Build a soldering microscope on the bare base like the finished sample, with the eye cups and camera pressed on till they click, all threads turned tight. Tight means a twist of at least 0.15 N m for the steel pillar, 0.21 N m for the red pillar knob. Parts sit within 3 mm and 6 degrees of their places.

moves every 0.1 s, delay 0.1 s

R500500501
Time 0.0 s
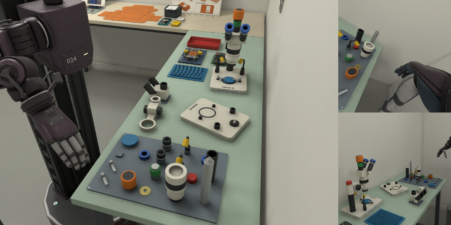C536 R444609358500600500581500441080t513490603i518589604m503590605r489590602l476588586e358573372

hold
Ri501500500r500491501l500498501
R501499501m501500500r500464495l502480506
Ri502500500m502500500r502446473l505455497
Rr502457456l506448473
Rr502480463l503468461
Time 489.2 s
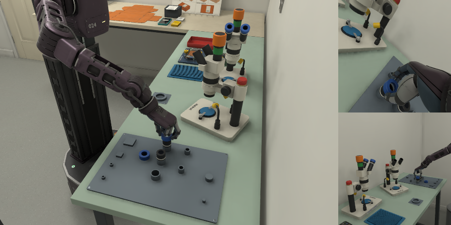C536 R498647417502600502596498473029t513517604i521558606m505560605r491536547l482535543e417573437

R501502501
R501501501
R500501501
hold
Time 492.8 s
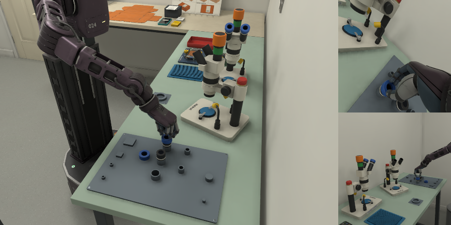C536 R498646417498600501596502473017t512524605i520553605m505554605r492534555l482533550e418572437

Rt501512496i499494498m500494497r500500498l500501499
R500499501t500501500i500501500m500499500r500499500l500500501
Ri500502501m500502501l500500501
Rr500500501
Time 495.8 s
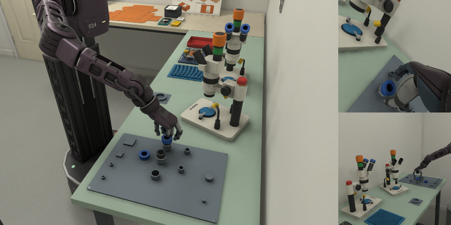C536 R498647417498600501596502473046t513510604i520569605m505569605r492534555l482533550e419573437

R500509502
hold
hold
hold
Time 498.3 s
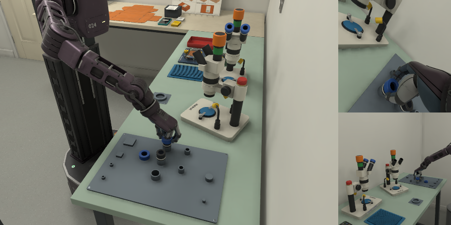C536 R499650417498600501596502473030t513518604i520560605m506561605r492534549l482533544e420574438

R499480503499500500500
R500476506499500499500
R501472514498501498500
R501468524496501496500r500501499l500501499e487479495
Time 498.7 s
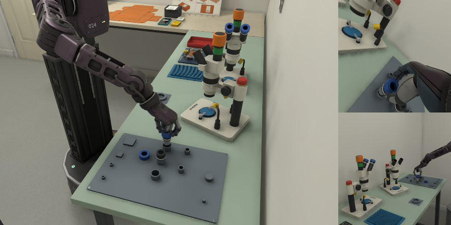C536 R498642418499600500596501473030t513518604i520560605m506561605r492535548l482534543e418569437

R501467534494500495500e483483495
R501466540493500493500e485487496
R501466544492501492500e490489498
R502465546492501492500
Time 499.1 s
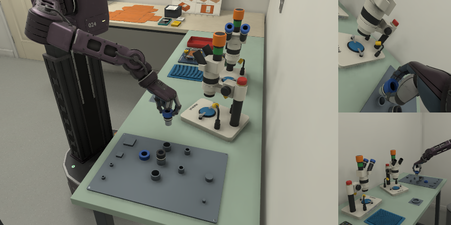C536 R499629430506600492596492472030t513518604i520560605m506561605r492535547l482535543e412561435

R501466545493500492500
R501468546493499492500
R502468546492498492500
R503468545492498493500
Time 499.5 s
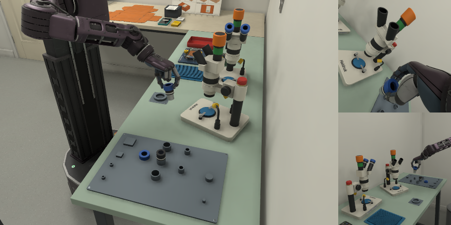C536 R500615449518596481594477474030t513518604i520560605m506561605r492536547l482535542e411558435

R506468545492497493500e523481511
R509469544492497493500e527477514
R514469543492496493500e530480517
R519470540493496493500e531483520
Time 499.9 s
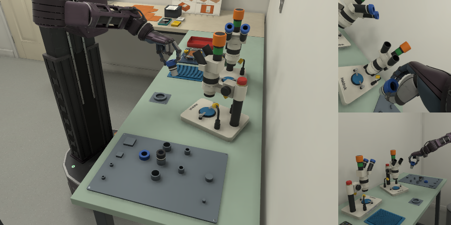C536 R502601467530591471591464481030t513518604i520560605m506561605r492536547l482535542e420551439

R526471535493496492500e531481523
R532474530492495492500e530484524
R534479524493495493500e526491522
R532484518495496494500e521497518
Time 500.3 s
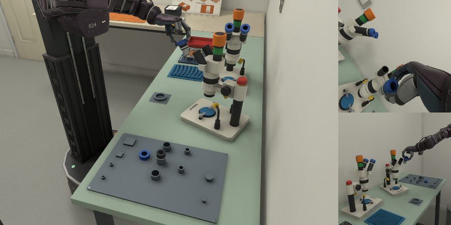C536 R513589481542583463587452491030t513518604i520560605m506561605r492536547l482535542e433544449

R525489511496497496500
R516494507498498497500
R508497504499499498500
R503499502
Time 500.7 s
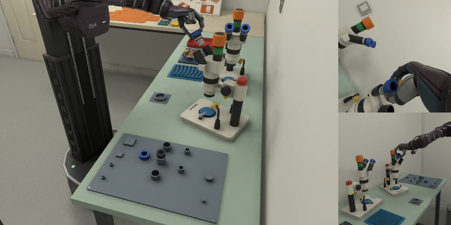C536 R525584487548578461584446497030t513518604i520560605m506561605r492536547l482535542e440543455

hold
hold
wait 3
Rm499491497r499501500
hold
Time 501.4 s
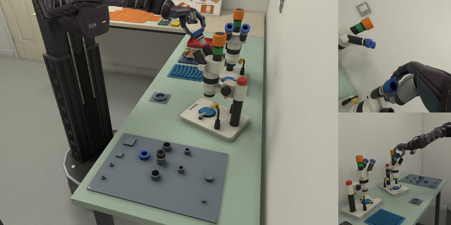C536 R525584487549578461584446498030t513518604i520560605m506561605r492536547l482535542e441544455

hold
R500500501499500499500
R500502501497501498500
R501504501497501498500
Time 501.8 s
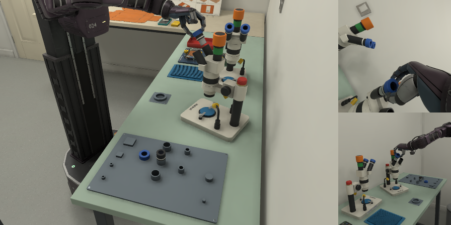C536 R526584487550577460583445498030t513518604i520560605m505561605r491536547l481535542e441544455

R502504500
R502504499499500500500
R502504499
R502504499
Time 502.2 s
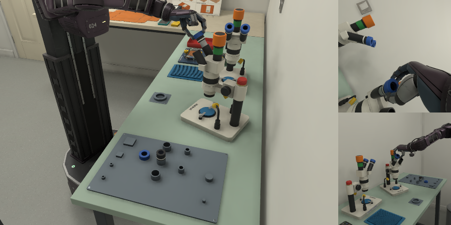C536 R526585486550575457583444499030t513518604i520560605m505561605r491536547l481535542e442545455

R503504499
R503504499
R502504499
R502504499
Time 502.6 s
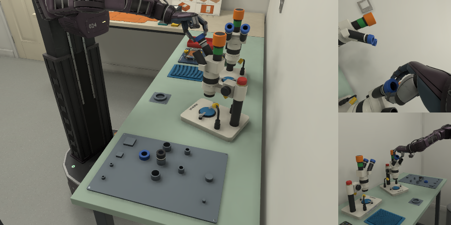C536 R528588485550575457583444499030t513518604i520560605m505561605r491536547l481535542e442547455

R502503499
R502503500
R502503500
R501502500
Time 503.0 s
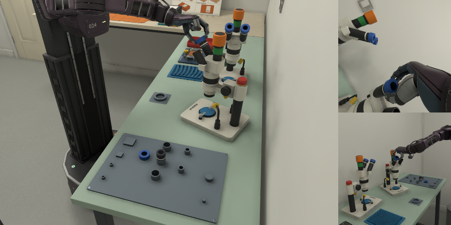C536 R529589484550575457583444499030t513518604i520560605m505561605r491536547l481535542e443548455

hold
R500499501
hold
hold
hold
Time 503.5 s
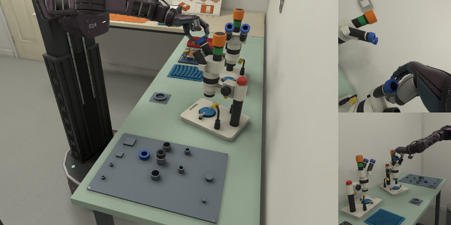C536 R529589484550575457583444499030t513518604i520560605m505561605r491536547l481535542e443549455

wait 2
R499500501t500508499i500496500m500495499
Rt500501500i500499500m500499500
Rt500498500i500502500m500502500
Rt500496500i500504500m500504500
Rt500491500i500510500m500509500r500500501l500500501
Rm500509500r500498505l501497503
Rm500505500r500499503l500499504
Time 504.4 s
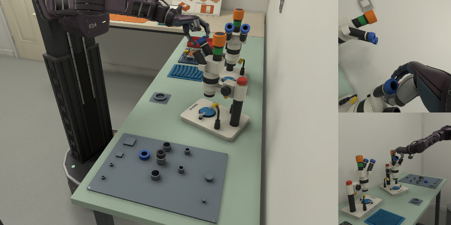C536 R529589484550575457583444499043t513511605i520567605m505568605r491536548l481535543e443549455

R500499502t500498500r500499505l501499505
Rm501500500r500499504l500500504
Rl501499503
Rr500499502l500500501
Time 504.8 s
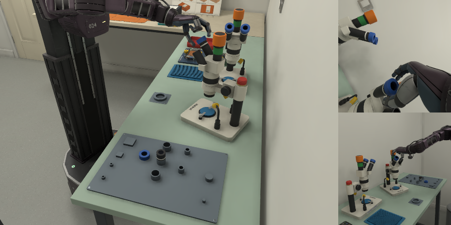C536 R529589484550575457583444499050t513508605i520571605m505571605r491534554l482533549e443549455

Rl500500501
R499498502r500500501
R497495504
R492490505500501500500
R486485505501502501500l501500500
R478485500502505502500e489480498
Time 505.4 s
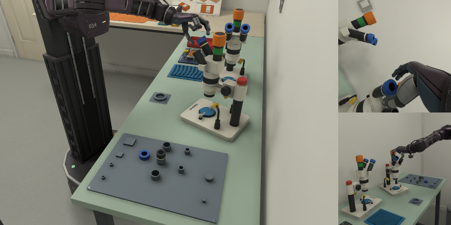C536 R528587485550575457583444499050t513508605i520571605m506571605r491534555l482533550e442547455

R471489491504508504500e484472498
R466498481506512505500e481469499
R465509474507515506500e480470499
R466519470507516506500e483475502
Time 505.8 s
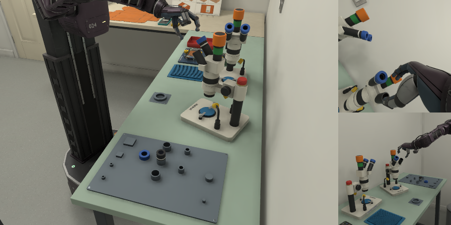C536 R516583481542580457584448486050t513508605i520571605m506571605r491534555l482533550e436537454

R469525469508516506500e486479503
R472528468509516506500e490485502
R475530468509516505500e492498495
R477532468508516504500e492512487
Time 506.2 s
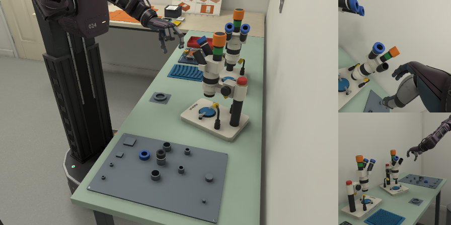C536 R502593467525588459582458461050t513508605i520571605m506571605r491534555l482533550e430528454

R479534467508516504500e492519484
R481534467509516504500
R483534467509516503500
R484535467509516502500
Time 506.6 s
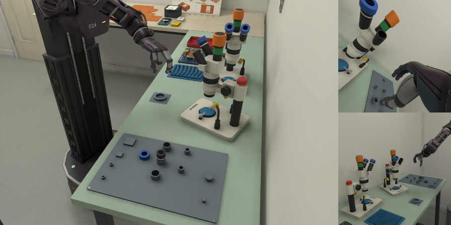C536 R493608453511594467572470438050t513508605i520571605m506571605r491534555l482533550e426535448

R485535466509516501500
R486535466509516501500
R487534466509516501500
R489534466509516500500e488529488
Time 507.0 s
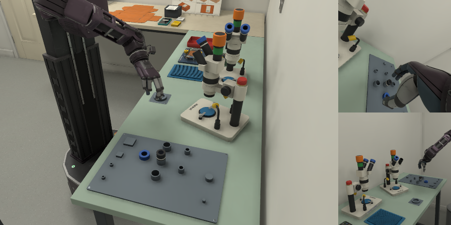C536 R486624438502598479556481419050t513508605i520571605m506571605r491534555l482533550e422546441

R490535465509515499500e486535488
R491535464509515499500e486538490
R492535464508514499500e489539493
R493532467506512498500
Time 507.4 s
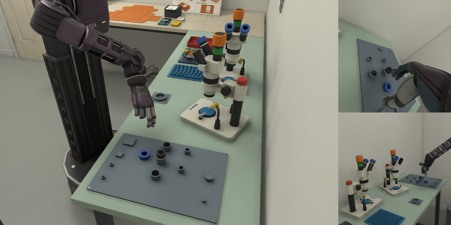C536 R482639423499600493536494407050t513508605i520571605m506571605r491534555l482533550e417561436

R494529471504508498500
R496522478502504499500
R498514487
R500507494
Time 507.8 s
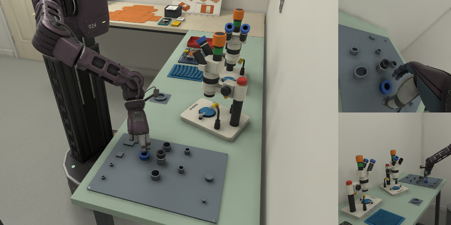C536 R479652410500600501523501403050t513508605i520571605m506571605r491534555l482533550e416572436

R500502499499500500500
hold
hold
hold
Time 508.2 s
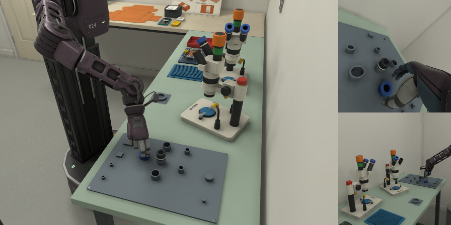C536 R479654408500600500523500403050t513508605i520571605m506571605r491534555l482533550e416573436

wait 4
R501502501
R501506501
R501510501
R501513502
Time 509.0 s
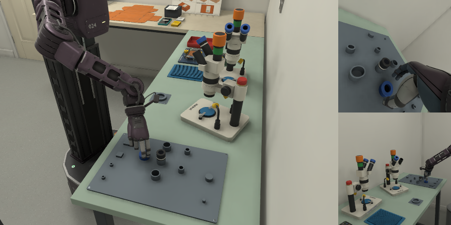C536 R479655408500600500523500403050t513508605i520571605m506571605r491534555l482533550e417574437

R501512502
R500508501500501499500
hold
R499500501500500500500
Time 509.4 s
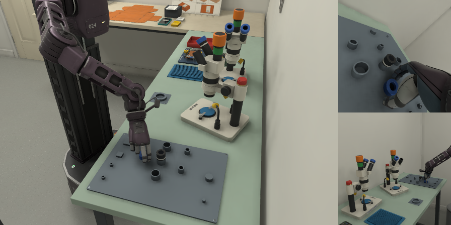C536 R480660408500600500523500403050t513508605i520571605m506571605r491534555l482533550e418578438

hold
hold
Rt500505500i500495500m500495500
hold
Ri500495500m500495500
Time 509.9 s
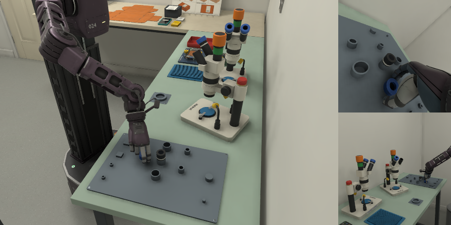C536 R480660408500600500523500403046t513510605i520568605m506569605r491534555l482533550e418578438

Rt500504500i500495500m500495500
Rt500504500i500495500m500495500
Rt500504500i500495500m500495500
Rt500504500i500495500m500495500
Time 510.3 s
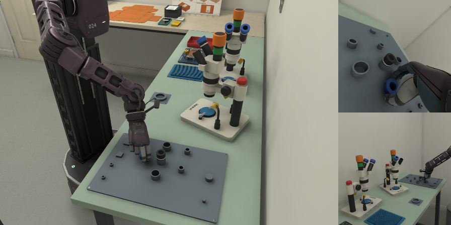C536 R480660408500600500523500403035t513515605i520562605m506562605r491534555l482533550e418578438

Rt500501500i500495500m500494500
Ri500499500m500499500
Rt500508498i499498499m500497498r500500499
Rt501516497i499496499m499495498r500500497l500500498
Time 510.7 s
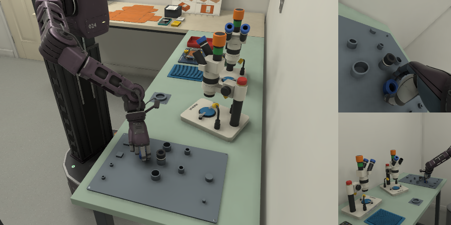C536 R480660408500600500523500403033t513514605i520559606m506560606r491534555l482533550e418578438

Rt501519496i499493498m499492497
Rt501517496i499492498
Ri499491498m500490497r500500498l501500498
Rr500500498
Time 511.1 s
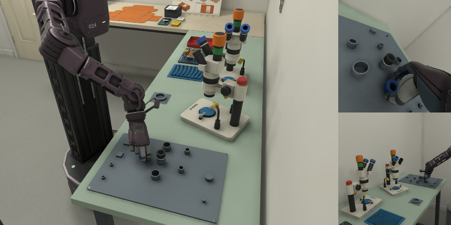C536 R480660408500600500523500403030t513517604i520559605m505560605r491534552l482533547e418578438

Rr500500498l501500498
hold
Rt501517496m500491497r500500498l500500498
R500495501
R500490500
R502480497500497500500r500501498l500501499
R504471493500494500500
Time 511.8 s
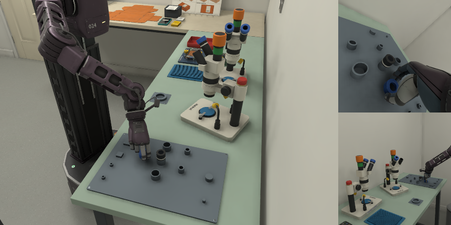C536 R480658408500600500523500403030t512517604i520559605m505560605r492533549l482533544e417577437

R512469490500490500500
R520473488500487500500
R526484491500487500500
R528494495500488500500r500501499l500501499e520501508
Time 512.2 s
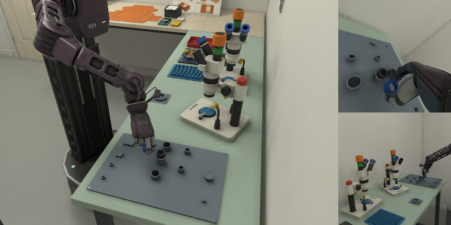C536 R484647404500600501536501407030t512517604i520559605m505560605r492534548l482534544e417571436

R521501498499491499500
R512503500499495499500
R504502501
hold
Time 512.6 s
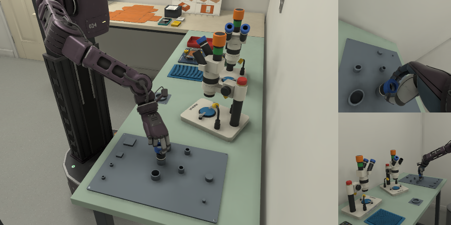C536 R494646402500600500548500412030t512517604i520559605m505560605r492535547l482535543e423573439

R500499501
hold
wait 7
R500500501499499500500
R500501502
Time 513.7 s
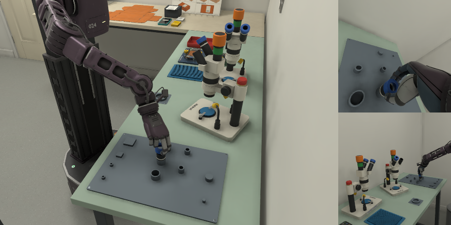C536 R494647402501600500548500412030t512517604i520559605m505560605r492535547l482535543e423573439

R500502502499500499500
R500502502
R500502501499500499500
R500501500499500500500
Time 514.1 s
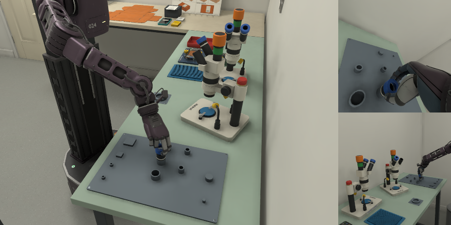C536 R494648402501600499548498412030t512517604i520559605m505560605r492535547l482535543e423573439

R499501500
hold
R500501501
R500502502
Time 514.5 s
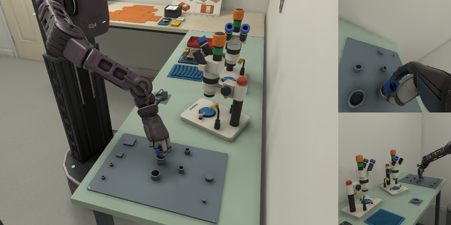C536 R494648401501600498548498412030t512517604i520559605m505560605r492535547l482535543e423574439

R500503502
R500503502
R500502501
hold
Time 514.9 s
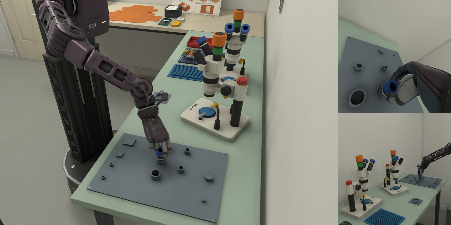C536 R494650402501600498548498412030t512517604i520559605m505560605r492535547l482535543e424575440

hold
Rt501509499i500496500m500496499
Rt499500500i500499500m500499500
Rt500498500i500502500m500502500
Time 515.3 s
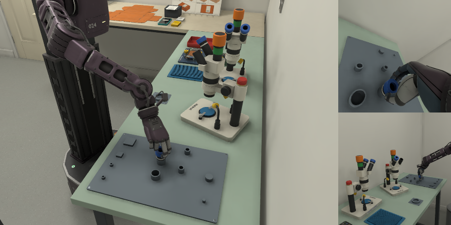C536 R494650402501600498548498412031t512516604i520559605m505560605r492535547l482535543e424575440

Rt500496500i500504500m500504500
Rt500495500i500507500m500507500r500500501l500500501
Rr500499505l501498503
Rt501499500r500499504l500499503
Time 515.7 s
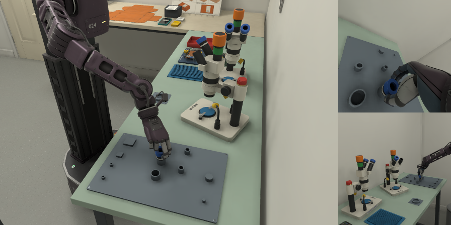C536 R494650401501600498548498412040t512512604i520564605m506565606r492535548l482535543e424575440

Rm500501500l501498503
Rr500500502l500499504
R500498502
R500495502r500500502l500500503
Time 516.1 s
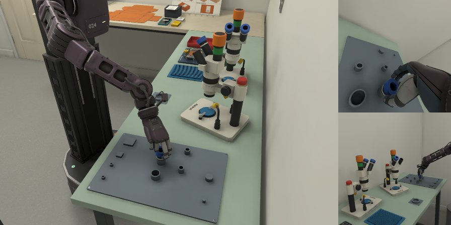C536 R494650402501600498548498412043t513511604i520567605m506567606r492534552l482533548e424575440

R499491502501500501500r500500502
R499489502502500502500
R500490502502500501500r500500502
R500493502502500501500
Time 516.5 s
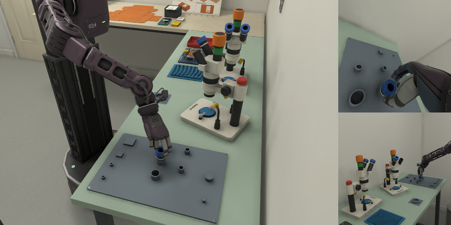C536 R494647402500600500548500412043t513512604i520567605m506567606r492534554l482533550e423573439

hold
R500498501
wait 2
Rt500512500i500488500m500488500
hold
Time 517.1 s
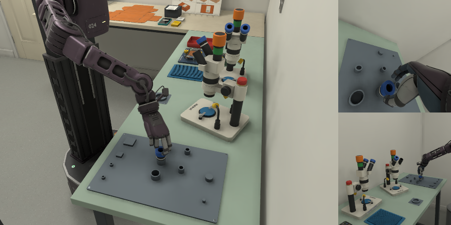C536 R494646402499600502548502412043t513512604i520567605m506567606r492534555l482533550e423573439

Rt500512500i500488500m500487500
Rt500504500
Rt500503500
Rt500501499i499497499m500498499
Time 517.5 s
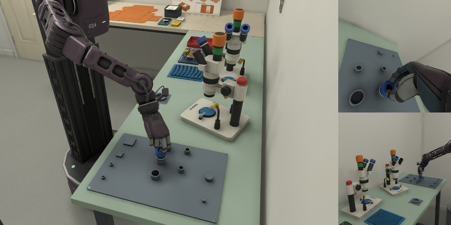C536 R494646402499600502548502412017t513524605i520553606m506553606r492534555l482533550e423573439

Rt501510497i499494498m499495497r500500499l500500499
Rt500502500i499500500m500500499r499500500l501500500
Ri500502501m500501501
Rr500500501l500500501
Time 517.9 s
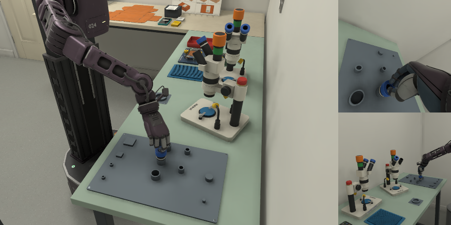C536 R494646402499600502548502412009t513529603i519550605m505550604r491534555l482533550e423573439

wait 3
R500500501
R500502501
R500503502
R500504502
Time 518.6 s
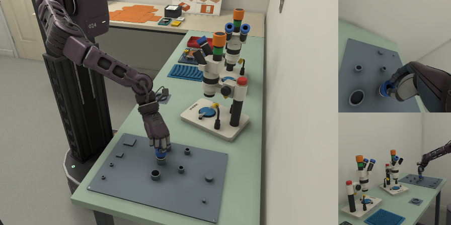C536 R494646402499600502548502412012t513527604i520552606m505552606r492534556l482533550e423573439

R499504501
R499506501m500501500
R499508501
R499510502i501501500
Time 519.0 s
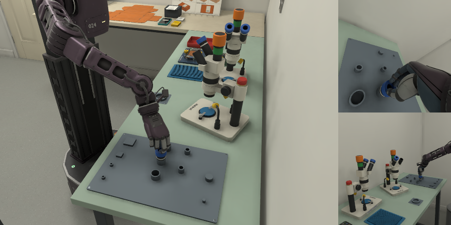C536 R494647402500600501548501412012t513526604i519551605m505551605r492534556l482533550e424574440

hold
R499510501
Rt499500500
hold
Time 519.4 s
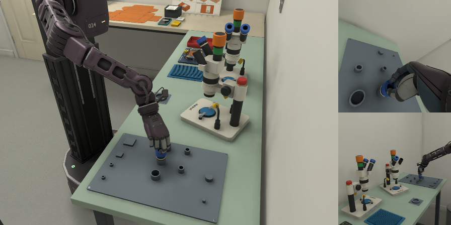C536 R494647402500600501548501412012t513526604i520552605m505552605r492534556l482533550e424574440

hold
R499511501500500501500i501502501m500502501
R499512501
R499513502
